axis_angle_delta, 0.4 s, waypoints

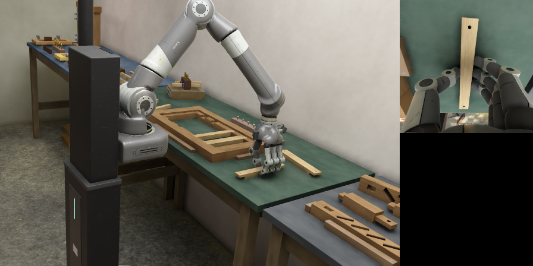R 481 -254 927, 0 -4 -100, -1 -100 4, 23, tips 0 -24 176, 30 22 178, 0 22 178, -30 22 178. Base. Camera -623 -1294 1584, 57 75 -34, 81 -58 9

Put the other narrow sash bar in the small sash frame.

position: 0.0 0.3 2.4; gripper: 0.7; thumb: 0.0 1.9 -0.7; index: 0.0 -0.9 -0.3; middle: 0.0 -1.0 -0.3; ring: 0.0 -1.1 -0.3
base: 0.0 0.0 0.0
